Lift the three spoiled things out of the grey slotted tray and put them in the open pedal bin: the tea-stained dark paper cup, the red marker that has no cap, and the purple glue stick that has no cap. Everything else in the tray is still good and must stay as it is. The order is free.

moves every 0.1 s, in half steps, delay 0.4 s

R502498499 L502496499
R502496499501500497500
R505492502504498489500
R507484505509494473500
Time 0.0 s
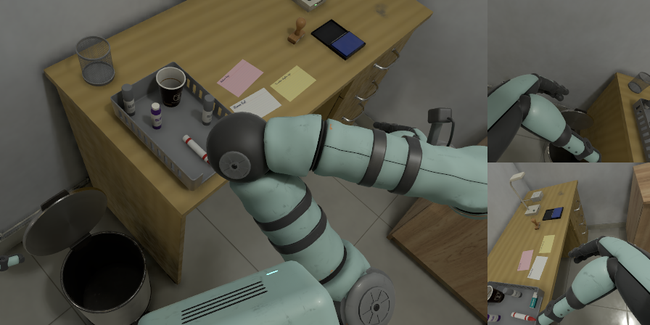C558 R568619347429552547569540560081t513490603i518589604m503590605e514601322 L434632294542557570590468471081t513510603i518411604m503411605e413625191

R506476508513490454500
R503466512515486435500
R497458517516482414500 L502498499
R487450520513476394500
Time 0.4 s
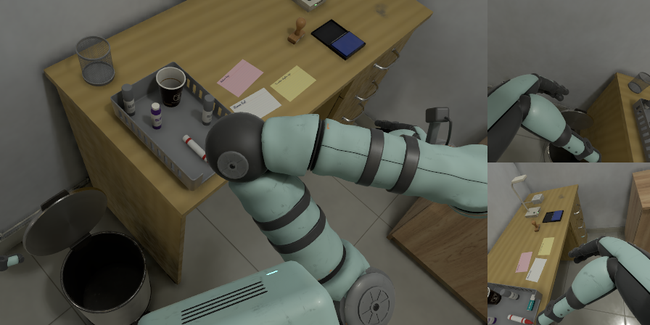C558 R568618347432556547571534562081t513490603i518589604m503590605e514601322 L434632294542557570590468471081t513510603i518411604m503411605e413625191

R471444523508470374500
R452440530502466357500
R423436542497464337500
R382432568498464326500
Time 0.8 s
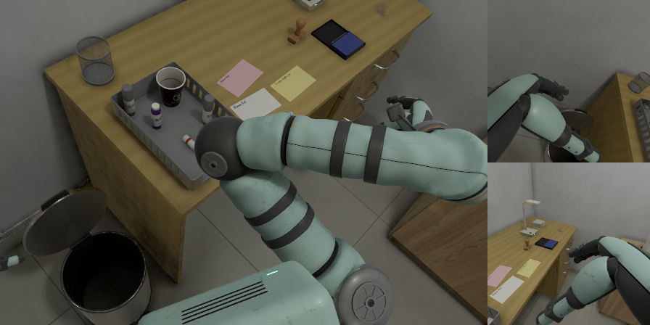C558 R569611350466581548568486572081t513490603i518589604m503590605e510611328 L434632294542557570590468471081t513510603i518411604m503411605e413625191

R334436603510458333500e550636562
R306458627520444366500e577610567
R305496634518430413500e592576562
R320536625506418453500e601550558
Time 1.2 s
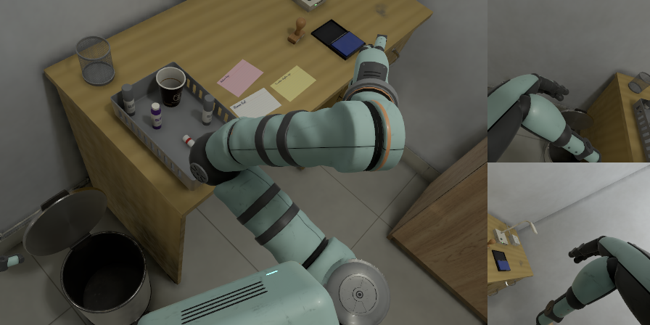C558 R557597358551570550499443582081t513490603i518589604m503590605e509635338 L434632294542557570590468471081t513510603i518411604m503411605e413625190

R341574608487414477500e606534553
R368606591466420494500e609520545
R399626571447428506500e609508536
R432632548435440512500e603502528
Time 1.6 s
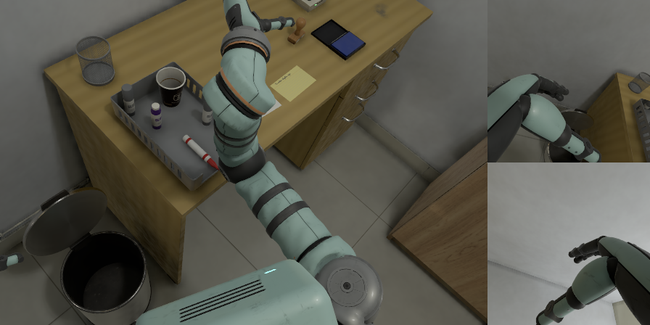C558 R515589387558508581425468558081t513490603i518589604m503590605e523657351 L434632294542557570590468471081t513510603i518411604m503411605e413624190

R461628530427454515500e595496521
R484614517426466516500e580490514
R496596511430476512500e563484507
R502580508440482505500e542480504
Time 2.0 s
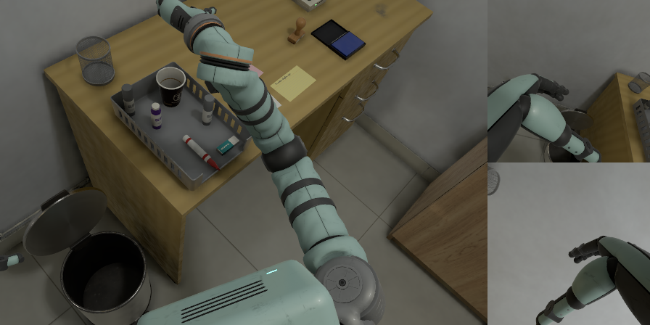C558 R487615406509533594403481516081t513490603i518589604m503590605e545661361 L434632294542557570590468471081t513510603i518411604m503411605e413624190

R506566508452486497500e523480502
R506554508465488492500e508482503
R504540509478488491500e496486502
R503526507487492491500e492490502
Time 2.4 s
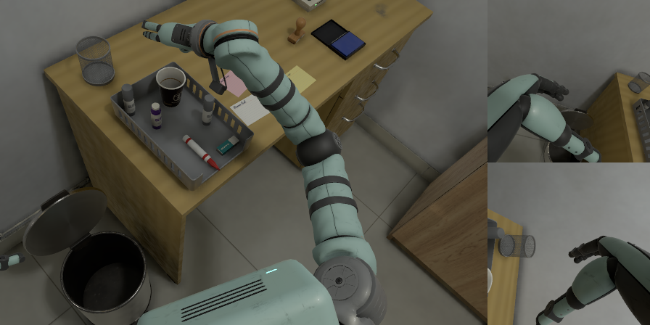C558 R482641409486575565403477505081t513490603i518589604m503590605e563659364 L434632294542557570590468471081t513510603i518411604m503411605e413625190

R504510503493496495500e494492501
R504500500499498498500
hold
R501496497
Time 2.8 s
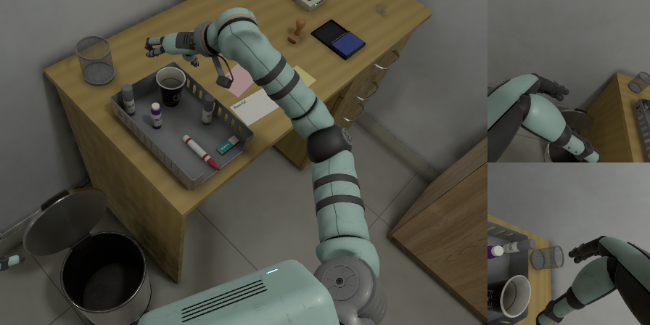C558 R483654411486589544401484501081t513490603i518589604m503590605e567656364 L434632294542558570590468471081t513510603i518411604m503411605e413625190

hold
hold
hold
R503494496
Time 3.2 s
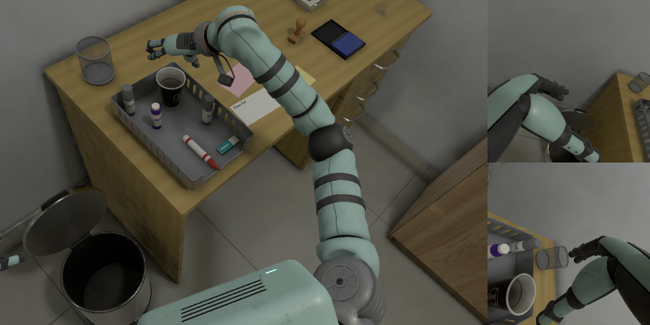C558 R483655411487589543401486500081t513490603i518589604m503590605e567654364 L434632294542557570590468471081t513510603i518411604m503411605e413625190

R502492495
hold
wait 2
R502504499 L500504500
R500524500499500498500e494522505 L498522501e490530512
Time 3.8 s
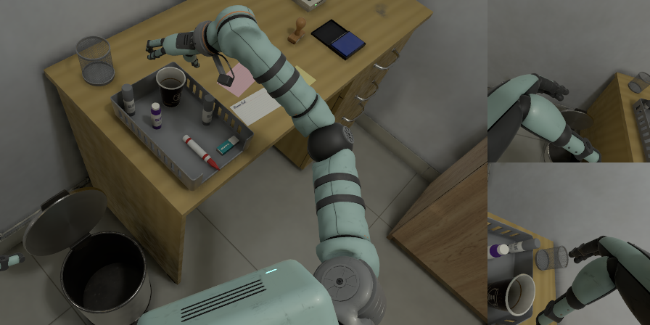C558 R483655411487589543401485500081t513490603i518589604m503590605e567654365 L434632294542558570590468471081t513510603i518411604m503411605e413625190

R498544501e494542512 L496540502499500498500e482554518
R496552502497500499500e498550514 L495550504e480562519
R498544501e503544514 L498544501e485554514
R505528496501500502500e503540514 L506530495e486550513
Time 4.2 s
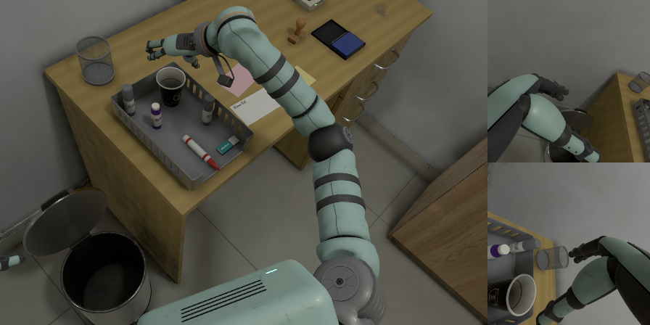C558 R483656411487589543401486500081t513490603i518589604m503590605e567654364 L434634294542558570590468471081t513510603i518411604m503411605e413625190

R507508492e501532515 L509512491501500502500e486544518
R507490492503500501500e498514510 L509494491501500502500e491526513
R505486496
R503488496501500502500
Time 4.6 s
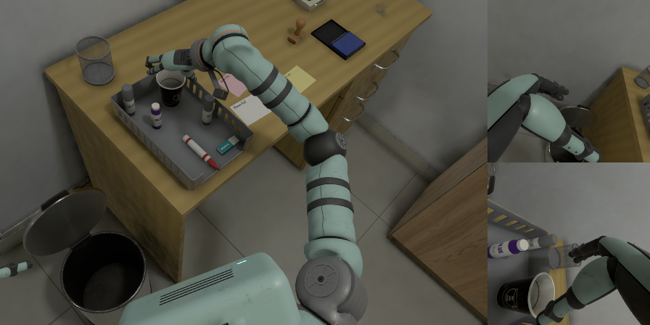C558 R482668412488590541401487500081t513490603i518589604m503590605e568664367 L433645295543558570590467472081t513510603i518411604m503411605e410637193

L503498496
hold
R499504503
R499512507
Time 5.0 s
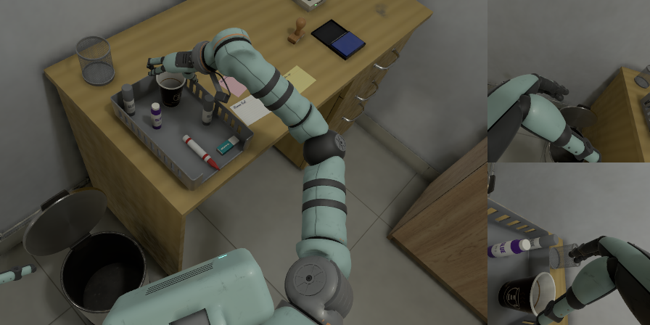C558 R483667411487589543401486500081t513490603i518589604m503590605e570667369 L434645294542558570590468471081t513510603i518411604m503411605e408642195

R500522513 L501498497
R497540521
R493552528
R493554528
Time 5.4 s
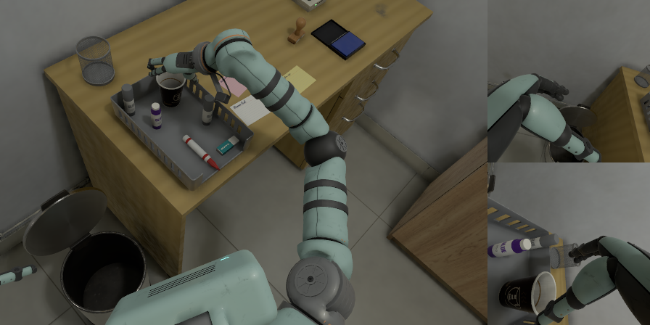C558 R483668412487589543401486500081t513490603i518589604m503590605e570667369 L434645294542558570590468471081t513510603i518411604m503411605e408642195

R493548523500500500500
R496536515
R497522508
R499510503
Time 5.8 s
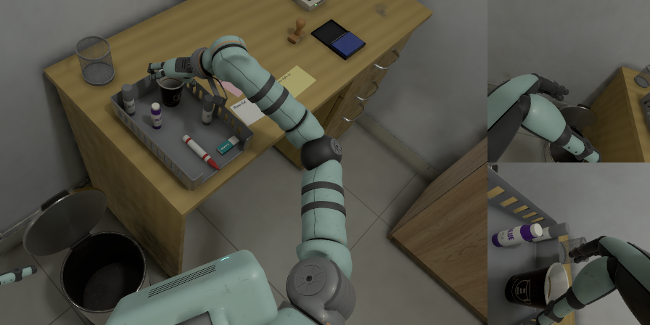C558 R482678417487590542401486500081t513490603i518589604m503590605e569672369 L434645294542558570590468471081t513510603i518411604m503411605e408642195

hold
hold
Rm500499500
R502496499t500506501i500494501m500494500
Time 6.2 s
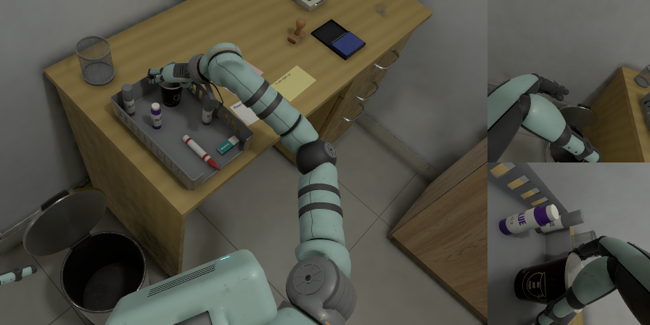C558 R481686421487590542401486500081t513490603i518589604m503590605e567676369 L434645294542558570590468471081t513510603i518411604m503411605e408642195

Rt500511501i500489501m500488500
Rt500511501i500488501m500488500
Rt500512500i500488500m500488500
Rt500512500i500489500m500488500
Rt500503500i500499500m500499500
Rt500505500i500499500m500499500
